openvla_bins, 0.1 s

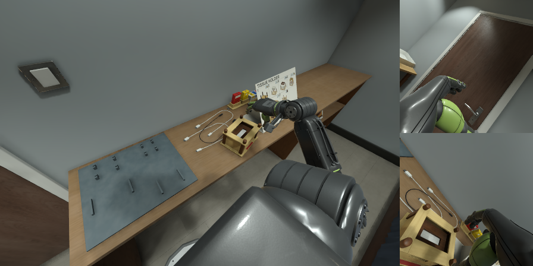R 261 -70 655, 14 35 93, -60 -71 36, 80, tips 15 -1 124, 24 94 125, 6 94 125, -10 40 66, -21 39 59. L -486 302 47, -24 -69 68, 92 7 39, 96, tips 15 12 123, 21 -106 124, 4 -106 125, -13 -107 122, -28 -104 102. Base. Head -40 45. Camera 633, 0 -70 -71

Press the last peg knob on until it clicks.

128 128 128 127 128 129 212 128 128 128 128 128 128 128 128 128 128 128 128 128 128 128 128 128 128 128 128 128 255 128 128 128 128 128 128 128 128 128 128 128 128 128 128 128 128 128 128 128 128
